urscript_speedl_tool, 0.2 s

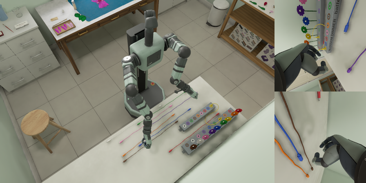R 13 1515 392, -53 77 -37, 57 -1 -82, 12, tips 15 22 90, 14 57 91, 5 37 63, -9 33 55. L 451 1443 805, 53 76 38, -58 -1 82, 12, tips 14 -22 90, 14 -57 91, 5 -36 62, -8 -34 56. Base. Camera 1570, -2 86 50, 100 3 0

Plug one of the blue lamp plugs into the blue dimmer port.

speedl(in_tool([0.001, 0.000, -0.001, 0.00, 0.00, 0.00]), a=5) # right
rq_move(216) # right
set_thumb([0.000, 0.000, 0.000]) # right
set_index([0.000, 0.000, 0.000]) # right
set_middle([0.000, 0.000, 0.000]) # right
set_ring([0.000, 0.000, 0.000]) # right
speedl(in_tool([-0.001, 0.000, 0.002, 0.00, 0.00, 0.00]), a=5) # left
rq_move(217) # left
set_thumb([0.000, 0.000, 0.000]) # left
set_index([0.000, 0.000, 0.000]) # left
set_middle([0.000, 0.000, 0.000]) # left
set_ring([0.000, 0.000, 0.000]) # left
set_base([-0.109, -0.157, 0.00])
